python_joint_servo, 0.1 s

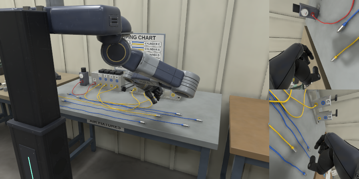R joints 58 62 -113 117 6 -98 52, 428 -273 943, 1 -60 -80, 100 2 0, 12, tips 17 28 107, 17 66 108, 6 43 74, -9 40 66, -22 39 59. L joints 88 85 -119 99 20 -49 42, 434 542 941, -5 60 -80, -100 -7 1, 12, tips 17 -28 107, 17 -67 108, 7 -43 74, -10 -40 66, -21 -39 59. Torso joints 647. Base. Camera -538 -563 1366, 86 39 -33, 41 -91 0
right.servo_j([1.006, 1.078, -1.973, 2.047, 0.097, -1.710, 0.911])
right.gripper.move(0.012)
right.move_thumb(0.017, 0.028, 0.107)
right.move_index(0.017, 0.066, 0.108)
right.move_middle(0.006, 0.043, 0.074)
right.move_ring(-0.009, 0.040, 0.066)
right.move_little(-0.022, 0.039, 0.059)
left.servo_j([1.532, 1.492, -2.075, 1.736, 0.348, -0.855, 0.741])
left.gripper.move(0.012)
left.move_thumb(0.017, -0.028, 0.107)
left.move_index(0.017, -0.067, 0.108)
left.move_middle(0.007, -0.043, 0.074)
left.move_ring(-0.010, -0.040, 0.066)
left.move_little(-0.021, -0.039, 0.059)
torso.move(0.647)
base.move(0.000, 0.000, 0.000)

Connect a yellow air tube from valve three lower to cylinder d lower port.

right.servo_j([1.004, 1.057, -2.001, 2.005, 0.070, -1.678, 0.926])
right.move_thumb(0.017, 0.028, 0.106)
right.move_middle(0.006, 0.044, 0.074)
left.servo_j([1.521, 1.447, -2.087, 1.700, 0.309, -0.847, 0.749])
left.move_thumb(0.017, -0.028, 0.106)
left.move_index(0.017, -0.066, 0.107)
left.move_ring(-0.010, -0.040, 0.065)
left.move_little(-0.022, -0.040, 0.059)
